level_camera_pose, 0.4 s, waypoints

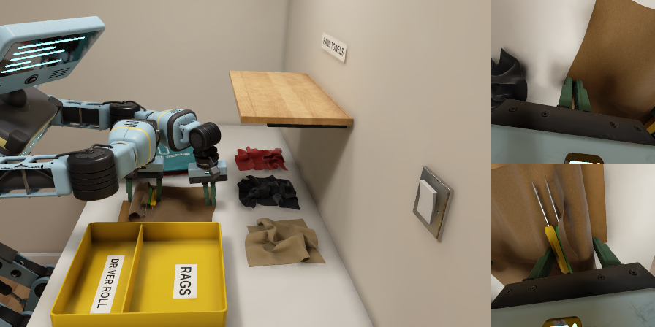R -266 636 1175, -1 100 0, -99 -1 -11, 72. L -71 647 1192, 10 99 2, -99 10 -10, 6. Base. Camera 661, 2 40 92, 100 -5 0
R433659544499600500401499489072 L482662548510599502401510490006 B500500500

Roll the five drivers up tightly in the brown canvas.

R434659544499600501401499489078 L482662548510599502401510490008
